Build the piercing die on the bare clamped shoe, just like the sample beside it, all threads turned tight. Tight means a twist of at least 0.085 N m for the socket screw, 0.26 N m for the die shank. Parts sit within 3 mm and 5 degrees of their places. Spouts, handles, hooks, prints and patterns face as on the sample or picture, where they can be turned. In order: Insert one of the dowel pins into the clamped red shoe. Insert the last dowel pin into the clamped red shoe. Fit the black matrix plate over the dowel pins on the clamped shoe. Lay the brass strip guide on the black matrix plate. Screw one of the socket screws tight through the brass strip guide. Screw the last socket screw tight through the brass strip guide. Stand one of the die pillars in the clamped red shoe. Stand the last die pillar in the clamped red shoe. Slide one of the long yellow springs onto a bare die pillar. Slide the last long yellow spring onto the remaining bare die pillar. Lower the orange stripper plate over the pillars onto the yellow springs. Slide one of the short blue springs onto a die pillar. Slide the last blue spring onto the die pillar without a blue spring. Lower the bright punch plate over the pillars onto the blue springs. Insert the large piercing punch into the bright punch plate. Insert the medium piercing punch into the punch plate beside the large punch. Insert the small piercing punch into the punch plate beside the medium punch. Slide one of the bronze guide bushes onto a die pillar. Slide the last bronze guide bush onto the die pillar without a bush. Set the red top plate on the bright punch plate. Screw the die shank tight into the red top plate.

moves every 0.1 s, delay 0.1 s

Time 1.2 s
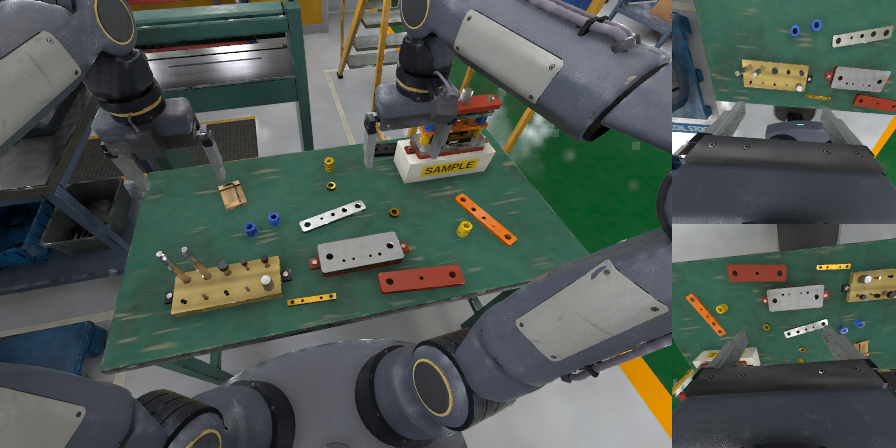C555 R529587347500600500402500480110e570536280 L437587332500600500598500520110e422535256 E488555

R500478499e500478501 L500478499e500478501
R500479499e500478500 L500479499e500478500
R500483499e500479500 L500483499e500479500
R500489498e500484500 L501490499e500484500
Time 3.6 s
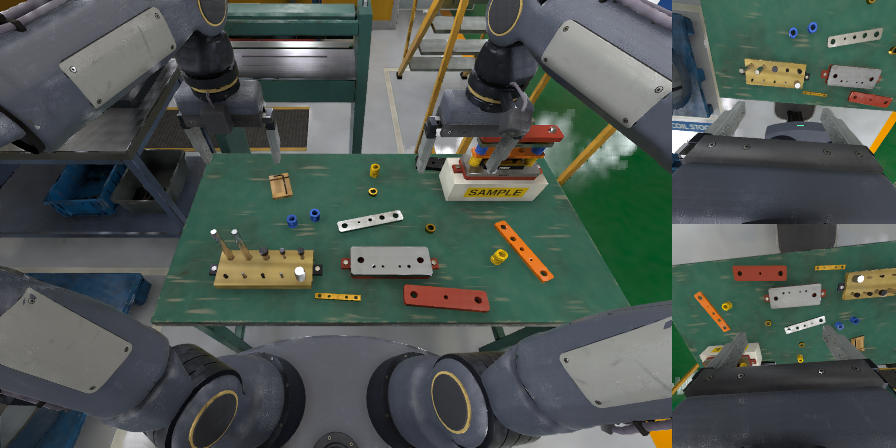C556 R552589339500600500400500500110e579534265 L459588343500600500600500500110e429533271 E500556

B490449499
B488443499
B488442498
B490446498
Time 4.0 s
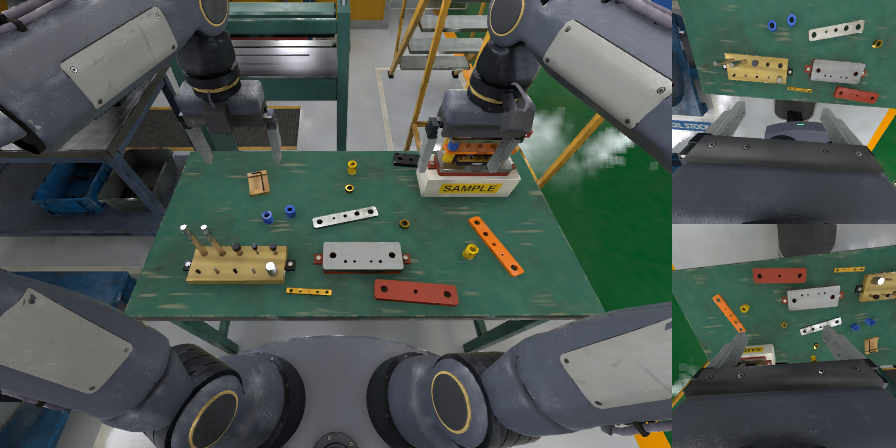C556 R552589339500600500400500500110e575534266 L459588343500600500600500500110e425533272 E500556

L497500500 B491453499
B494465499
B497481499
hold
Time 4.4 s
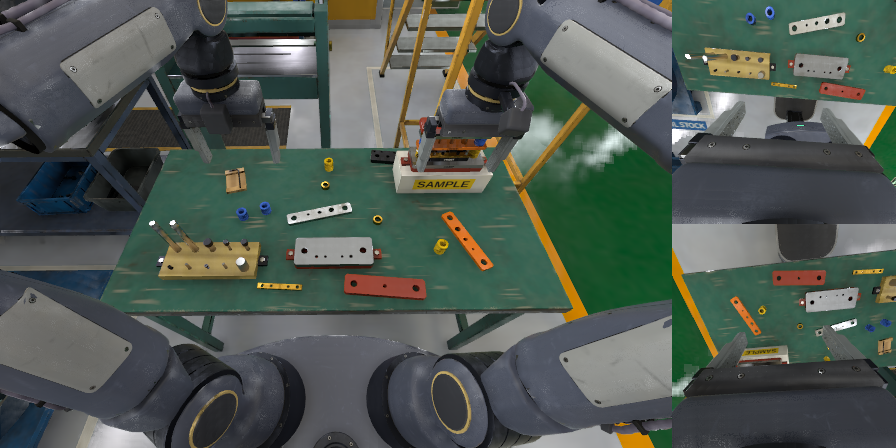C556 R551589339500600500400500500110e576534266 L458588344500600500600500500110e427533272 E500556

hold
hold
hold
hold
